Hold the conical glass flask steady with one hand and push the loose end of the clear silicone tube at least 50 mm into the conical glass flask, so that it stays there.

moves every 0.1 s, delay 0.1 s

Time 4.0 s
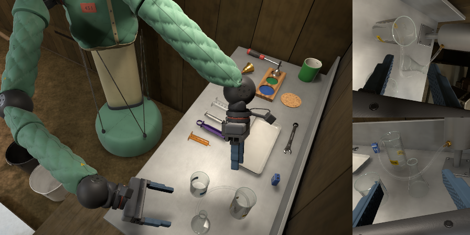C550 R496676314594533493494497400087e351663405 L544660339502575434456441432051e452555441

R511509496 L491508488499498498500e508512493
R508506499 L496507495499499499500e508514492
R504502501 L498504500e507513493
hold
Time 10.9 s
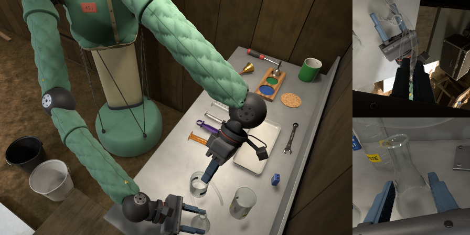C550 R521701312595530489488500401049e386669414 L519653325458579456452439436007e460562437

L478504496504512504500e514536486
L483502498503510503500e512536486
L488501499502507502500e512531489
L492500500501504502500
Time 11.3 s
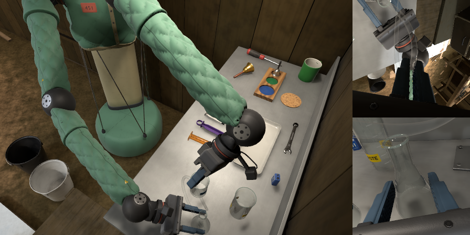C550 R521701312595530489488500401049e386669414 L508656322445579473443440443007e461572433

hold
hold
L499498501
hold
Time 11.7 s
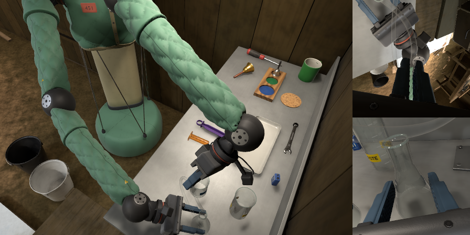C550 R521701312595530489488500401049e386669414 L506656322442578475442440445007e461574432

hold
L499500500
L500502500
L500505500
L500507499
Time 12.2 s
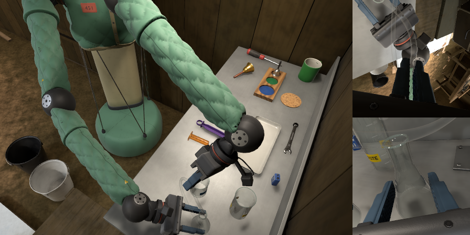C550 R521701312595530489488500401049e386669414 L506657321442578475442440445007e461575432

L500508500
L500508501
L500508502
L501509502
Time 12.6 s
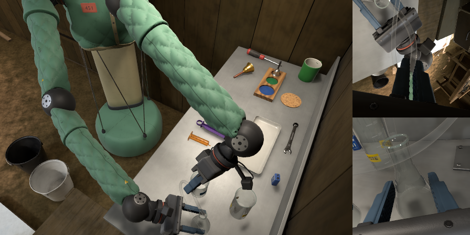C550 R521701312595530489488500401049e386669414 L507661321442578475442440445007e462578431

L502509503
L503510503
L504511503501500500500
L504512503502500501500
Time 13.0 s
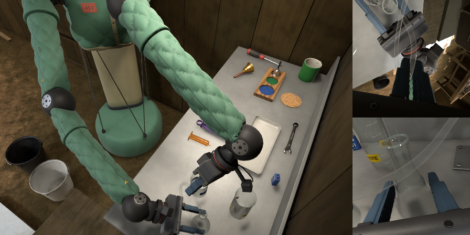C550 R521701312595530489488500401049e386669414 L508666321442578475442440445007e463581430

L504513502e516532492
L504512501501500501500e516532493
L501512501502500501500e519530493
L502511500502500501500
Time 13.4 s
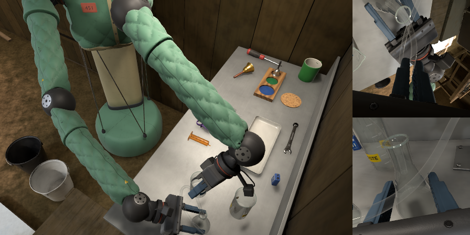C550 R521701312595530489488500401049e386669414 L510672322441578477443440444007e465587428

L502509499501500501500
L501508499501500501500
L500505500501500501500
L499503500
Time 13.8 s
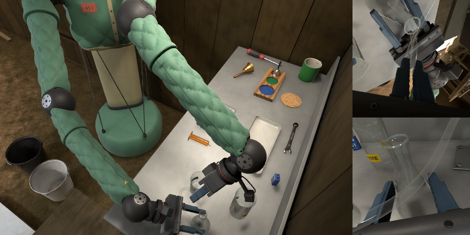C550 R521701312595530489488500401049e386669414 L512677321440577479444441442007e468592427

hold
hold
L499499501
hold
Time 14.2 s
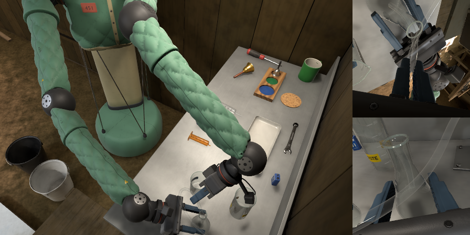C550 R521701312595530489488500401049e386669414 L512679321439577480444441442007e469593427

hold
hold
L499498502500500500525
hold
L498498501
